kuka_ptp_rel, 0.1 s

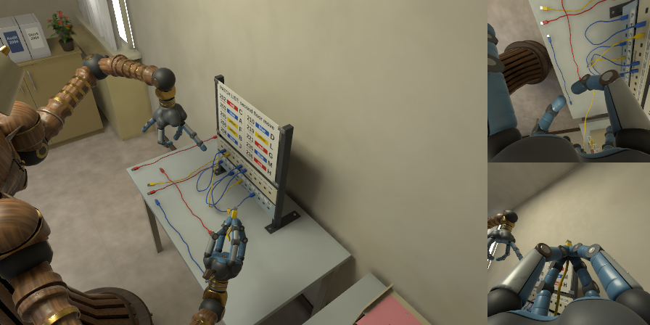R joints 75 81 -124 112 65 75 130, 641 -292 1206, 47 49 73, 88 -21 -42, 0, tips 0 -8 177, 8 2 176, 1 12 178, -12 -4 178. L joints 52 103 -75 114 109 -97 -75, 588 202 1199, 0 0 -100, 77 64 0, 21, tips 0 20 163, 146 0 158, 0 -20 163, -146 0 157. Torso joints 323. Base. Camera 374 -921 2049, 33 68 -65, 91 -42 2

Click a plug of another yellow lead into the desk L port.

R: PTP_REL {A1 0.01, A2 0.06, A3 0.00, A4 -0.08, A5 -0.18, A6 0.12, A7 0.12}
R: SET_thumb({thumb_x 0.0, thumb_y -1.5, thumb_z 1.2})
R: SET_index({index_x 2.8, index_y -0.2, index_z 1.9})
R: SET_middle({middle_x -0.2, middle_y 2.8, middle_z 1.9})
R: SET_ring({ring_x -3.0, ring_y 0.3, ring_z 1.7})
L: GRIP(21.0)
